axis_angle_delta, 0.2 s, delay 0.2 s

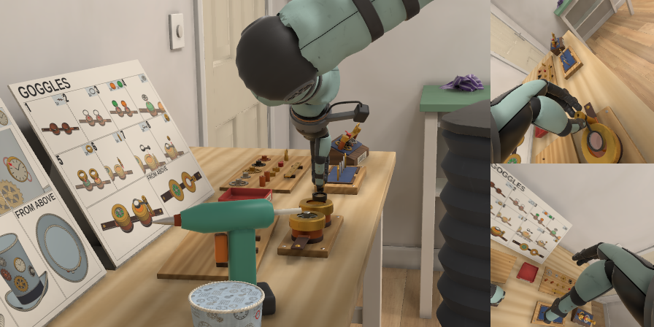R 404 1 407, 0 0 -100, 100 0 0, 81, tips 13 -10 103, 18 89 104, 3 90 105. L 374 66 79, -1 0 -100, -50 87 0, 11, tips 13 -27 104, 20 -51 105, 6 -50 105. Camera -214 1082 374, 57 -79 -22, -81 -58 -3

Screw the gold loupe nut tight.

right position: 0.1 0.0 0.0
left position: 0.0 0.0 -0.2; rotation: 0.00 0.00 -1.00 23.8; gripper: 0.7; thumb: 0.0 -0.3 0.0; index: -0.1 0.3 0.0; middle: 0.0 0.1 0.0
